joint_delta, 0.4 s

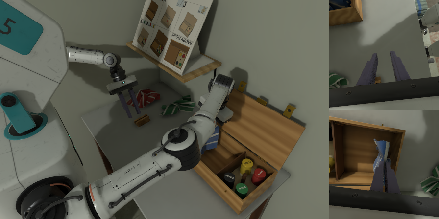R joints 97 8 -101 37 -69 85 -153, 632 -96 153, 0 18 -98, -1 98 18, 5. L joints 112 61 -114 107 123 -63 -54, 439 190 160, 0 -50 -87, -100 -1 0, 35. Torso joints 322. Base. Camera 143 -538 818, 41 65 -64, 82 -58 -5

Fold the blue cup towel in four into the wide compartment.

R491532498529494487494502
